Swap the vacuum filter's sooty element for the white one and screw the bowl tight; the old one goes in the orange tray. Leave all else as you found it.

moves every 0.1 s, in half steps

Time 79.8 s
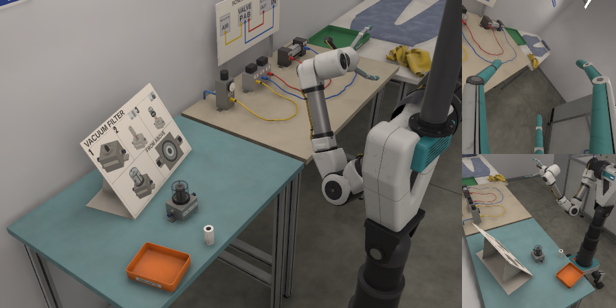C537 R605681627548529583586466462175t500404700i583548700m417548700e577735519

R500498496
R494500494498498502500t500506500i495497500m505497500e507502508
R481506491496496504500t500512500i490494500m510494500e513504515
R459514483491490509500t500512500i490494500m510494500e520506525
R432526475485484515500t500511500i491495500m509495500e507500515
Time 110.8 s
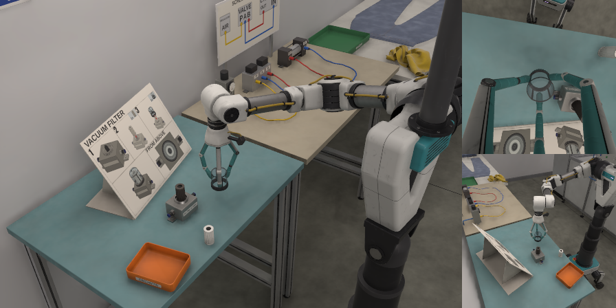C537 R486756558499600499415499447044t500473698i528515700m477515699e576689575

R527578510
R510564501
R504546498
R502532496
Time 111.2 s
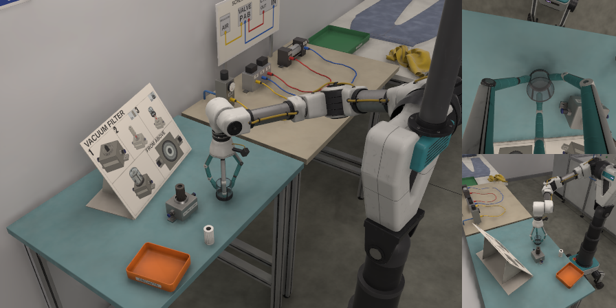C537 R489767559500600498415499447044t500473698i528515700m477515699e579694574

R500516496
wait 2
Rt500518495i471485490m527485490
Rt500506499i490495498m509495498
Rt500499500i501500500m499500500
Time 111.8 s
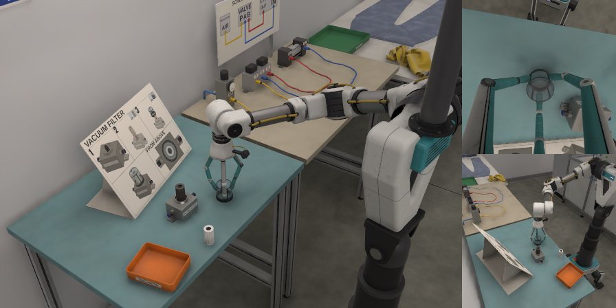C537 R489768559500600499415499447045t500472698i528515700m477515699e580695574

Rt500499500i501501500m499501500
Rt500499500i501501500m499501500
Rt500499500i501501500m499501500
Rt500496500i503502500m495503500
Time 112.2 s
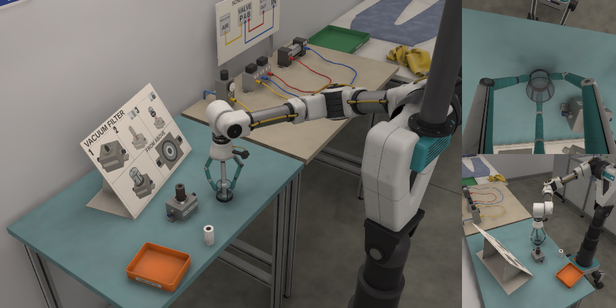C537 R489769559500600499415499447050t500470698i530516700m475516699e580695573

Rt500494501i502502500m495502500
Rt500496501i500501500
Rm498500500
R502496498t500497500i501501500m497501500
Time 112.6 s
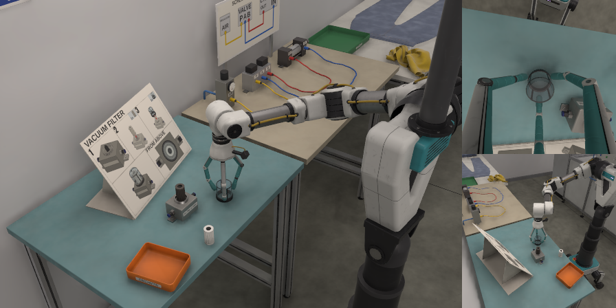C537 R489769559500600499415499447059t500464699i532518700m469518699e580695573

R500484498t500496500i503502500m496502500
R500470498500502502500
R500446496501508510500
R497430492501516518500
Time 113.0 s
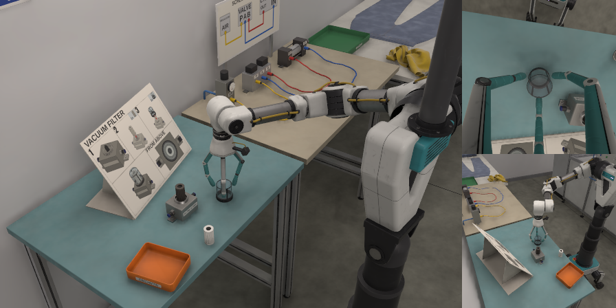C537 R488764559497600499414497449066t500461699i534519700m466520699e580694575

R487426485500524526500
R472434474498530530500t500503500i497499500m502499500
R457448467497532532500t500505500i495498500m504498500
R449456462497530532500t500505500
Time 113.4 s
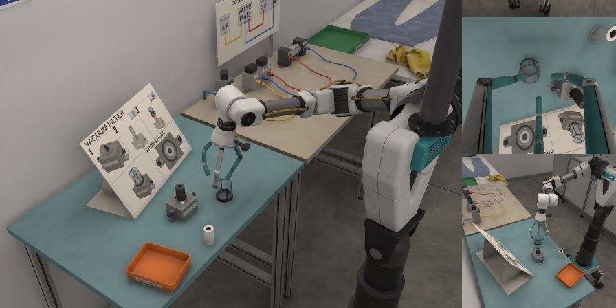C537 R482753555479598500409481464059t500464699i531518700m469518699e585695577

R447462460495530533500t500505500i495497500m504498500
R445462458495530535500t500504500i496497500m504498500
R445464458493530535500t500501500i498499500m501499500
R445464458491528535500t500506499i493496498m507496499e501528484
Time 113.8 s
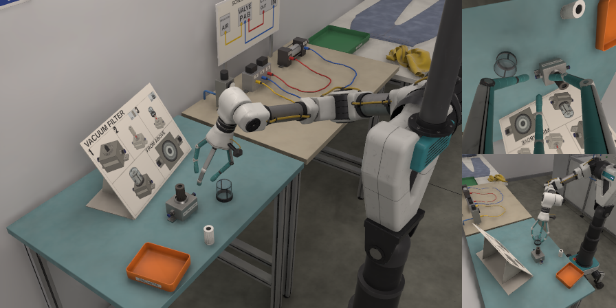C537 R473747550463593502409464479051t500468699i527516700m472516699e585699574

R443466460489528535500t500501500i499500500m502499500e498530480
R443474460487528535500t500504499i495497499m504497499e500536476
R445500464487526533500t500498501i503501501m498501501
R451528470488522529500
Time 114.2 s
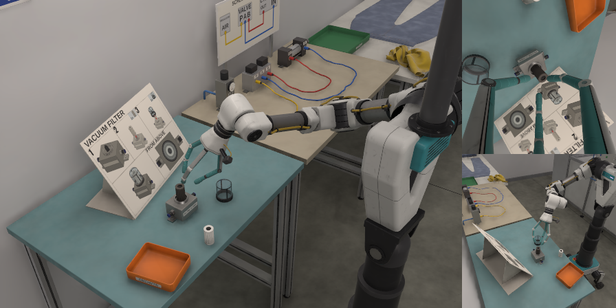C537 R461743543444583503417444499045t500471699i524514699m475515699e584705570

R466552481492516521500
R479558490t500503500i497499500m503499500
R490548495t500506500i495498500m505497500
R496534496t500506500i495498500
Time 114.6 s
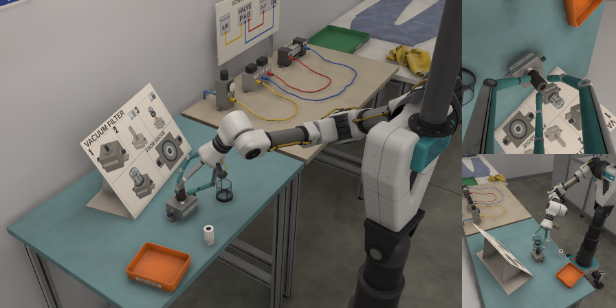C537 R456752541439579504421439505039t500474700i522513700m477513700e586713565

R498518498t500506500i496497500m505497500
Rt500506500i496497500m505497500
Rt500506500i496497500m505497500
Rt500506500i499500500m501500500
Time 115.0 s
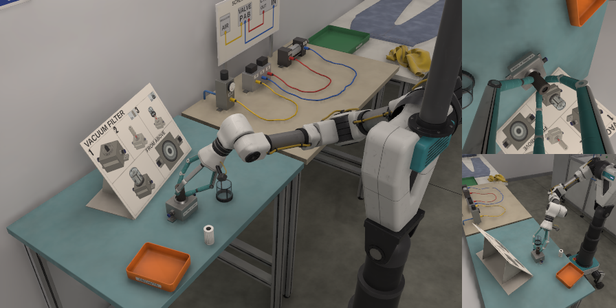C537 R456753542439579504421439505030t500480700i520511700m481511700e586714564

Rt500505498i493496497m507496497
R500496496t500509496i486492495m514492495
R500484496t500513495i481488493m519488493
R500466496t500512496i481490493m519490493
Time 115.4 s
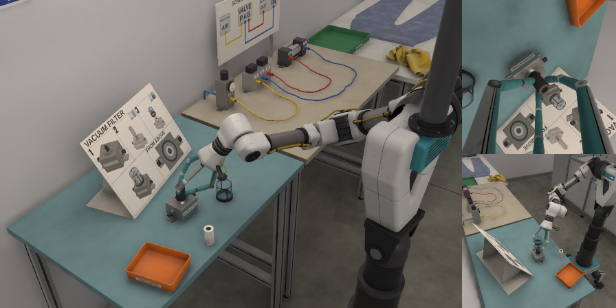C537 R456752542439579504421439505026t500483699i518510699m482509699e586714565

R500444494
R497432486500500496500m518492494
R491442461499500492500
R485462431499500490500t500508498i482492494m519494494
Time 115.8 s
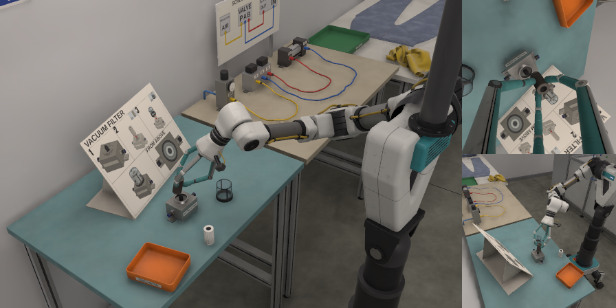C537 R456743538441580504420441505024t500485698i518510699m483508699e582710565

R478492397501500486500e428486457
R472510378501500484500i481492494m519495494e421490440
R469522366501500482500e416492426
R469526362499500482500e419494416
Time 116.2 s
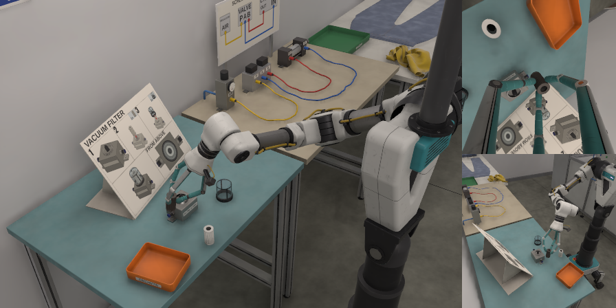C537 R451745518448586503415448505024t500485698i519510699m483509699e569708556

R469526362499500484500e421492412
R469526364499500484500i480493494m520495494
R471526368501500484500
R472524374499500484500
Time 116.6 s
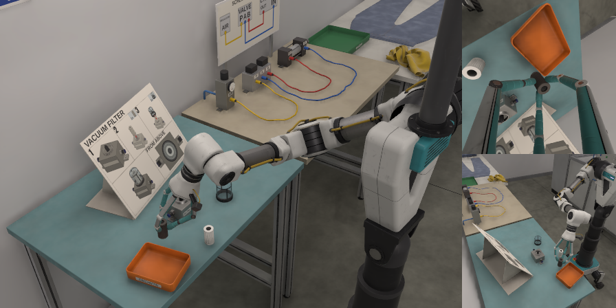C537 R447750496457590503410457506024t500486698i519510700m484510699e556706540

R477520387499500486500i479493493
R481516407499500490500
R487512435500500494500
R493508456500500496500t500506498m520495493
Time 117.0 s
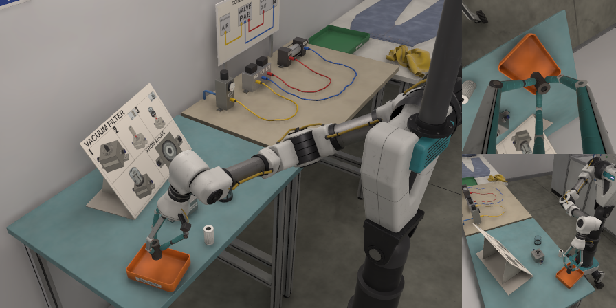C537 R443753481463593503407463506024t500486698i519511700m483510699e548704526

hold
hold
R502498498t500505499i478494493
hold
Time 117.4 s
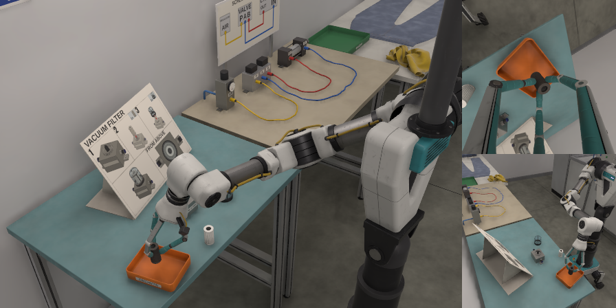C537 R443754479463593502407463506024t500486698i519511700m483510699e547703524

Rt500504499
R502500500m520496494
R502512500500500504500
R504528502498500506500
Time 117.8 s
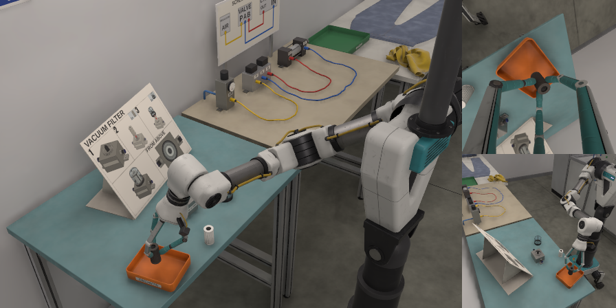C537 R443755479463593503408462506024t500486698i519511700m483511699e547704524

R506544502497500508500i478494492
R508550503497500508500t500504499
R508546501t500503499e521524512
R504534502500500504500
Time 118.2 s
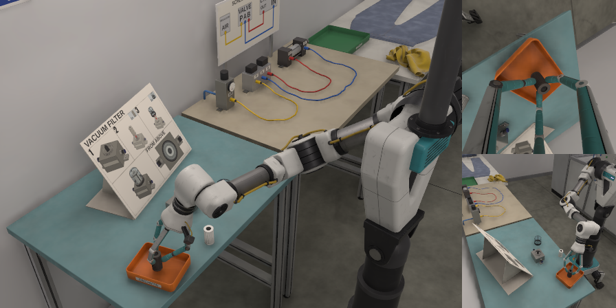C537 R444763480459591501409459507024t500486698i519511699m483510699e551709525

R502518500
R502508500500500502500
Ri478494492
hold
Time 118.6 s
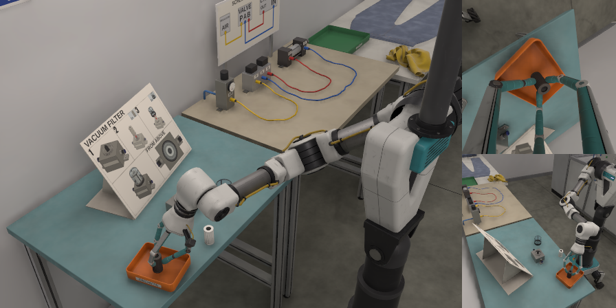C537 R444765480458591501410458506024t500486698i519511699m483511699e552710526

hold
Rt500502499i483496495m515496495
Rt500501500i494498499m505499499
Rt500499500i501500500m499500500
Rt500498500i501500500m499501500
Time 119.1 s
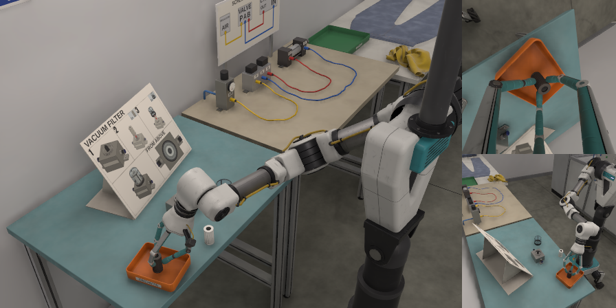C537 R444765480458591501410458506026t500485698i520512699m482511699e552710526

Rt500497500i501501500m499501500
Rt500497500i501501500m498501500
Ri502501500m498501500
Rt500498500i501501500
R500494498t500494501i502501500m498501500
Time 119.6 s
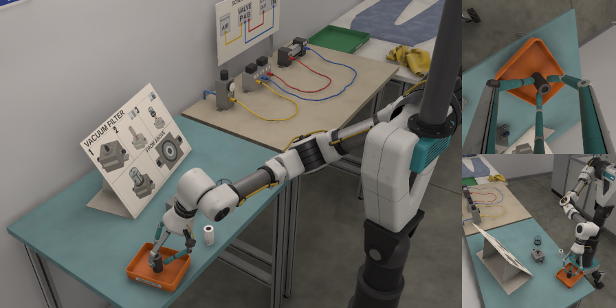C537 R444765480458591501409458506032t500482698i522513699m480513699e552710526

R500482498t500488501i506503500m493503500
R502466498i505502500
R510444503500500504500t500494501i503501500
R525434512500500506500
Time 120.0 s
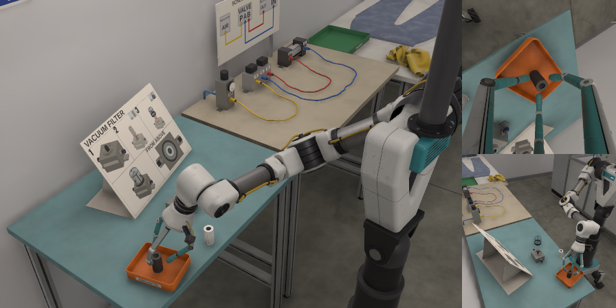C537 R444760480457590501410457506049t500470699i527516700m473516700e552709527

R553444536503498510500t500499500
R581464556503498514500e567530587
R604484572503498516500e594542603
R614492577501500518500e611544604
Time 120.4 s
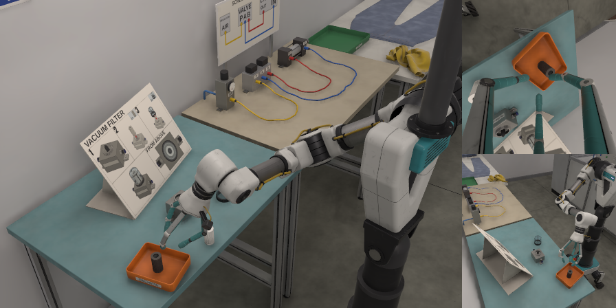C537 R455753488451587502413451505050t500469699i527515700m473516700e561713540

R614494577501500516500
R608494574501500516500
R593494565503500514500
R576496552503500510500
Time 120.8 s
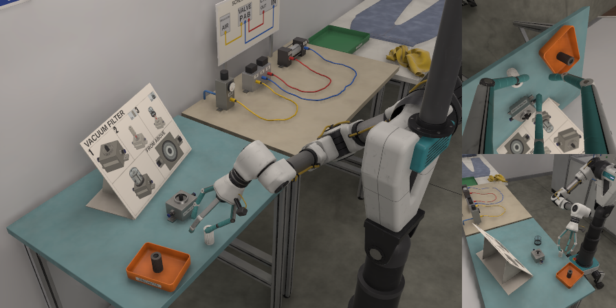C537 R471752500443582502418443505050t500469699i527515700m473516700e582720555

R553498534502500506500
R532498520
R515500507
R506500502500500500500
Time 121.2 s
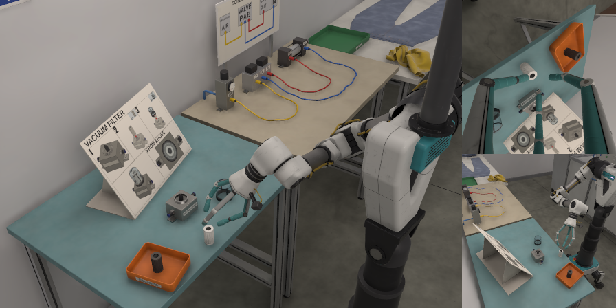C537 R480751506440580503420440504050t500469699i527515700m473516700e590721559

hold
hold
hold
R500508498i499500500m501500500e504496506
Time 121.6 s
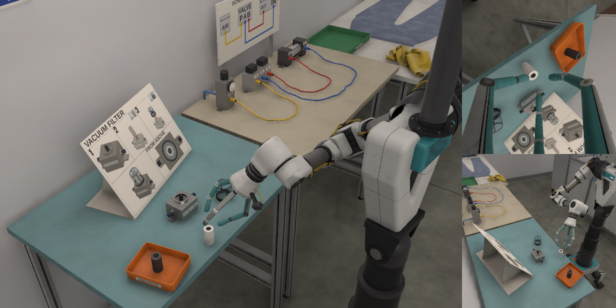C537 R481751507440580503420440504050t500469699i527515700m473516700e590721559

R498520498t500504500i494497499m506496499
R496540498t500501500i499500500m501499500
R492556497m499500500
R492560497
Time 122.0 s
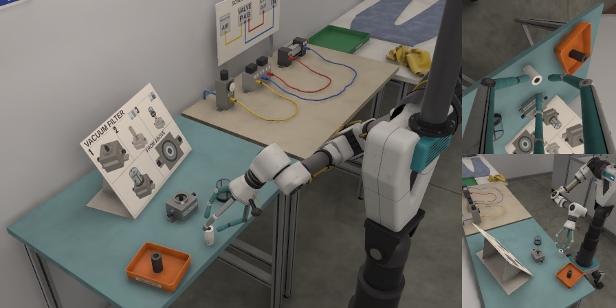C537 R480759507440580503420440504047t500470699i526515699m474515699e592722559

R492554497t500502500i498498500m503499500
R496540496t500504500i496497500m504498500
R496524498t500504500i496498500m504498500
R498512498t500504500i496498500m504498500
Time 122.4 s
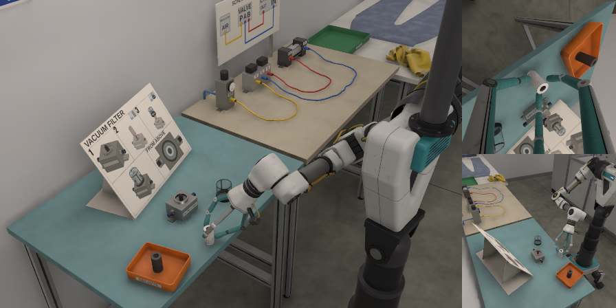C537 R479765507440580503420440504038t500474699i522513699m478513699e594725557

Rt500504500i496498500m504498500
Rt500504500i496498500m504498500
Rt500504500i496498500m504498500
Rt500499500i499500500m500499500
R500496498t500504499i493496498m507496498
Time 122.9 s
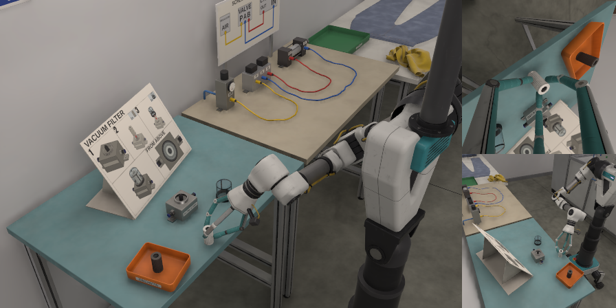C537 R479766507440580503420440504031t500478699i519511700m481511700e594725557

R500482498t500510497i486492495m513492495
R500462498t500514496i482490494m518490494e487484513
R498426498502500494500t500511497i482491494
R492398505501500488500m517493494
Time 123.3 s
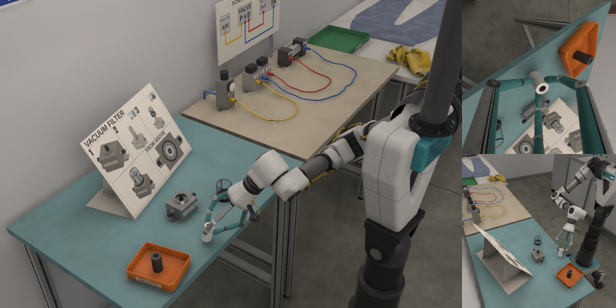C537 R479762507440580503420440504025t500482698i518509699m483508699e592723558

R476390526501500484500
R458406553498500480500m517494494
R438438583498500480500i482492493
R428468602498500478500e452428528
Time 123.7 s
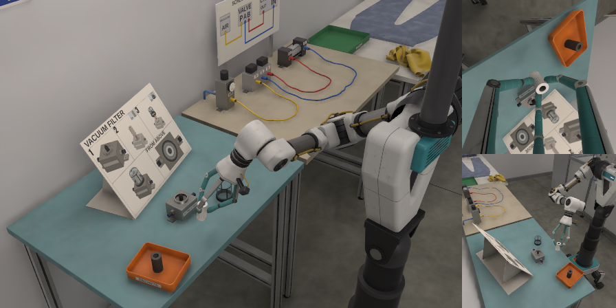C537 R475746513447585503415447504025t500482698i518509699m483509699e581713562

R422488608500500480500
R424496606500500480500
R435498593499500484500t500508497i482493494m518495494
R446498576499500488500
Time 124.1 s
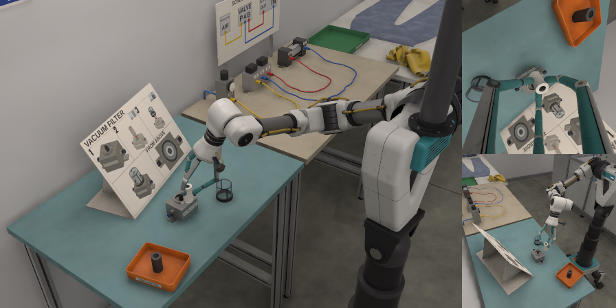C537 R461744533460591502409460504025t500482698i518509699m483509699e573702564

R462498555499500492500
R475496534
R487496515502500498500i481494494
hold
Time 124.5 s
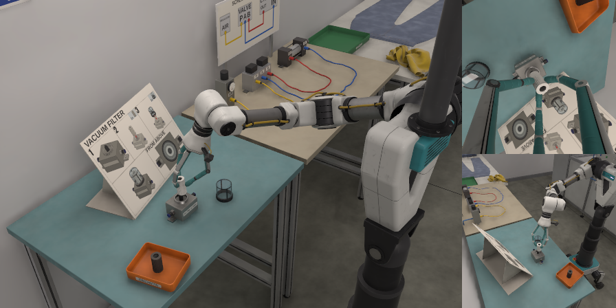C537 R456744541463593501407463505025t500482697i518509699m483509699e569698564

R500498500
hold
hold
R502508500500500506500
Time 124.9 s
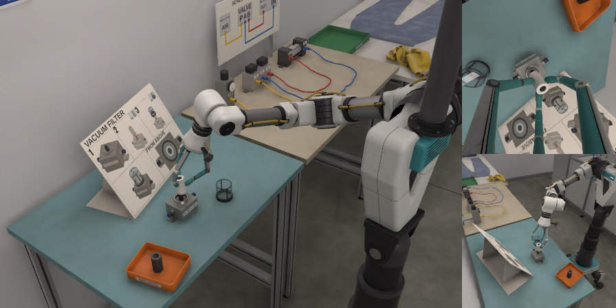C537 R456744542463593502407463504025t500482697i518510699m483509699e569697564

R502516500501500512500t500507499i481494494m519495494
R504526500501500514500
R502528498
R500530498500500506500
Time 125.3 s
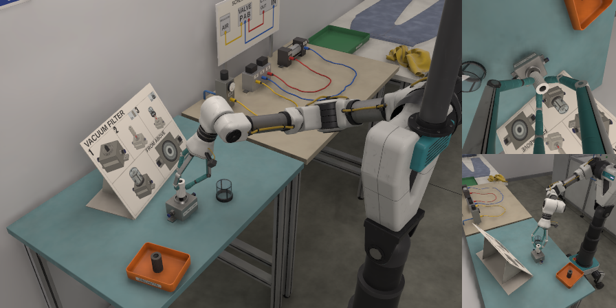C537 R456748542458590502410457504025t500482698i518510699m484510699e573701565

R500532498
R500528496
R500522496
R500512496
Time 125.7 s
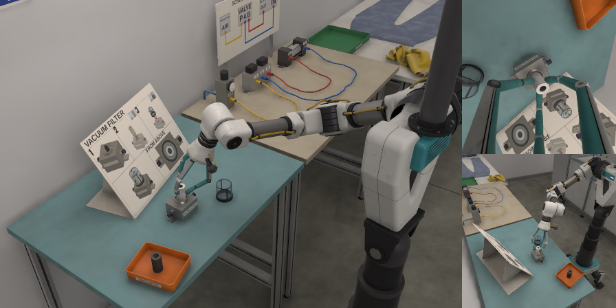C537 R456753542457590503410456504025t500482698i518510699m484510699e574704564

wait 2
Rt500504499i485495496m514496496
Rt500501500i495498499m505498499
Rt500499500i501500500m499500500
Rt500498500i501500500m499500500
Rt500498500i501501500m499501500
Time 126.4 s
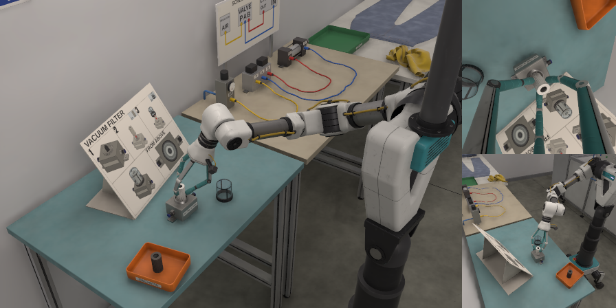C537 R456753542456590503410456504029t500482698i519512700m482512699e574704564

Rt500498500i501501500m499501500
R502496498t500498500i502501500m498501500
R502484498t500491501i507503500m493503500
R502468498502496498500t500485501i511506500m489506500
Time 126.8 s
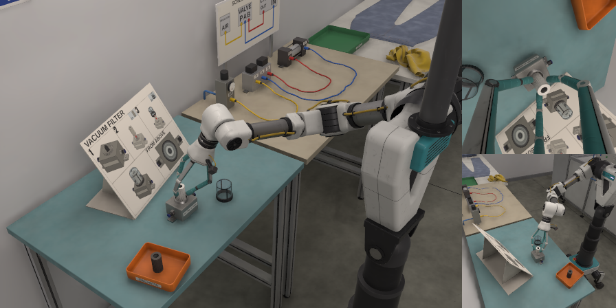C537 R456754542457590502410456504034t500479698i521513700m480513699e574704564

R504448500509480493500t500484501i512506500m488506500e483456519
R508440501517460487500
R523454510523444482500m496502500
R540478519524436478500
